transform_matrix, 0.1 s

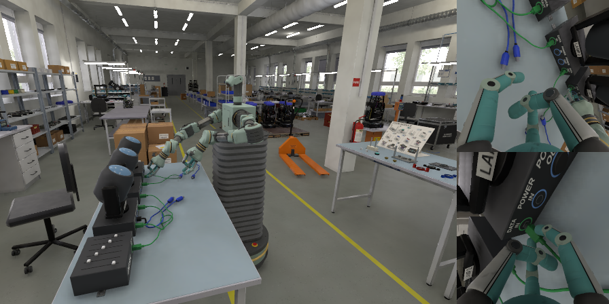R 680 89 897, 66 3 -75, -75 4 -66, 23, tips 0 29 102, 14 4 150, -14 5 150. L 472 383 1019, 65 0 -76, 76 0 65, 36, tips 0 -28 102, 22 -12 147, -21 -13 147. Base. Camera 582 1650 1505, -27 -92 -29, -96 28 1
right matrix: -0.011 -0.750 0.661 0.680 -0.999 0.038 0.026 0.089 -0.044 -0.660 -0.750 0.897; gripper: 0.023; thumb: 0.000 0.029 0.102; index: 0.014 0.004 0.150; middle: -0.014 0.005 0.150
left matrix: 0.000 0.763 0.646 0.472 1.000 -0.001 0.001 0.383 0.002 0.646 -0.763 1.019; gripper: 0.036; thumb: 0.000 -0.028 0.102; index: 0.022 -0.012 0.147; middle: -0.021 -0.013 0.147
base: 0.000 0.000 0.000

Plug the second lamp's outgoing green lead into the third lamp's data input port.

right matrix: -0.011 -0.751 0.661 0.687 -0.999 0.037 0.025 0.087 -0.043 -0.660 -0.750 0.898; gripper: 0.008; thumb: 0.000 0.028 0.101; index: -0.005 0.000 0.141; middle: 0.006 0.001 0.142
left matrix: 0.000 0.764 0.645 0.473 1.000 -0.002 0.002 0.383 0.003 0.645 -0.764 1.019; thumb: 0.000 -0.029 0.102; index: 0.021 -0.013 0.147; middle: -0.022 -0.013 0.147
